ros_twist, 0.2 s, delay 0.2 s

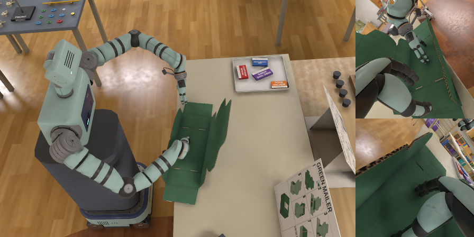R 520 -50 13, 2 2 -100, 22 98 2, 81, tips 14 -9 102, 18 89 104, 3 90 105. L 519 178 147, 0 0 -100, -22 98 -1, 43, tips 13 -12 104, 18 -67 105, 4 -67 105. Base. Camera 660 -950 1519, -10 59 -80, 99 2 -11

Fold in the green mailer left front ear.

right_twist: {linear: {x: 0.001, y: -0.002, z: 0.001}, angular: {x: 0.00, y: 0.00, z: 0.00}}
right_gripper: {position: 0.065}
right_thumb: {thumb_x: 0.002, thumb_y: -0.017, thumb_z: 0.005}
right_index: {index_x: 0.000, index_y: 0.000, index_z: 0.000}
right_middle: {middle_x: 0.000, middle_y: 0.000, middle_z: 0.000}
left_twist: {linear: {x: 0.137, y: -0.007, z: -0.065}, angular: {x: -0.12, y: -0.08, z: 0.68}}
left_gripper: {position: 0.043}
left_thumb: {thumb_x: 0.000, thumb_y: 0.000, thumb_z: 0.000}
left_index: {index_x: 0.000, index_y: 0.000, index_z: 0.000}
left_middle: {middle_x: 0.000, middle_y: 0.000, middle_z: 0.000}
cmd_vel: {linear: {x: 0.000, y: 0.000}, angular: {z: 0.00}}
